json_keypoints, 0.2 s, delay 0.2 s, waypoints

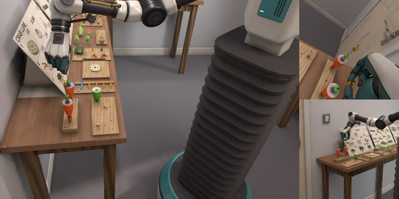R 571 -457 181, 0 0 -100, 69 73 0, 1, tips 17 35 106, 19 56 108, 7 46 63, -10 43 55, -22 42 51. Base. Camera 949 247 691, -61 -49 -62, -69 72 10
{"arm": {"points": [571.1, -456.5, 301.1, 564.2, -464.4, 181.1, 578.6, -449.2, 181.1], "thumb": [17.1, 34.8, 105.7], "index": [18.6, 56.0, 107.7], "middle": [6.7, 45.6, 62.7], "ring": [-9.9, 43.2, 55.5], "little": [-21.7, 42.2, 50.8]}, "base": [0.0, 0.0, 0.000]}

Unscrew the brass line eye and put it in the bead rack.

{"arm": {"points": [571.3, -456.3, 300.8, 564.9, -464.4, 180.8, 578.2, -449.2, 180.8], "thumb": [17.1, 36.8, 104.7], "index": [19.6, 53.0, 106.6], "middle": [6.7, 44.6, 64.7], "ring": [-9.9, 42.1, 57.5], "little": [-21.7, 41.2, 52.8]}, "base": [0.5, 0.4, 0.000]}
